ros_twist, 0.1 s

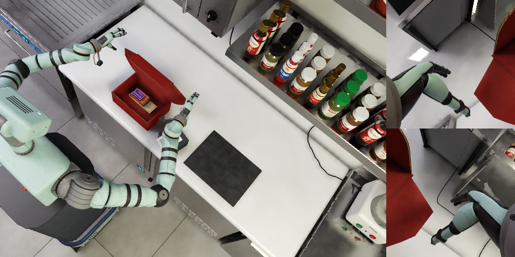R 666 -236 245, 76 21 -61, 63 0 78, 81, tips 13 -10 103, 18 89 104, 4 90 105. L 659 230 273, 74 -16 -65, -66 3 -75, 81, tips 13 11 103, 18 -89 104, 3 -90 105. Base. Camera -13 -555 1575, 40 15 -91, 64 -75 16

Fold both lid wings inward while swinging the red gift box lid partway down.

right_twist: {linear: {x: 0.067, y: -0.025, z: 0.014}, angular: {x: -0.34, y: -0.19, z: -0.11}}
right_gripper: {position: 0.081}
right_thumb: {thumb_x: 0.000, thumb_y: 0.000, thumb_z: 0.000}
right_index: {index_x: 0.000, index_y: 0.000, index_z: 0.000}
right_middle: {middle_x: 0.000, middle_y: 0.000, middle_z: 0.000}
left_twist: {linear: {x: 0.083, y: 0.041, z: -0.061}, angular: {x: 0.20, y: -0.24, z: 0.06}}
left_gripper: {position: 0.081}
left_thumb: {thumb_x: 0.000, thumb_y: 0.000, thumb_z: 0.000}
left_index: {index_x: 0.000, index_y: 0.000, index_z: 0.000}
left_middle: {middle_x: 0.000, middle_y: 0.000, middle_z: 0.000}
cmd_vel: {linear: {x: 0.000, y: 0.000}, angular: {z: 0.00}}
